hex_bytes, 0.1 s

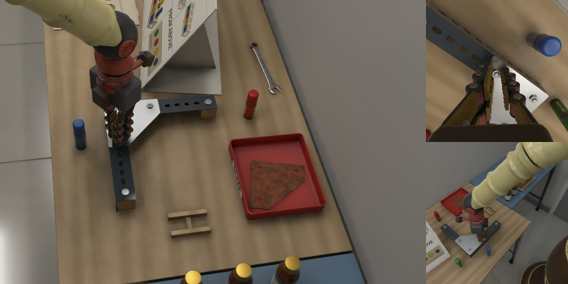R -92 1014 766, 0 100 0, -78 0 63, 11. Camera 1079, 9 80 60, 99 -11 0

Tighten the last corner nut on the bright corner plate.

8008008007FE7F7808CD9
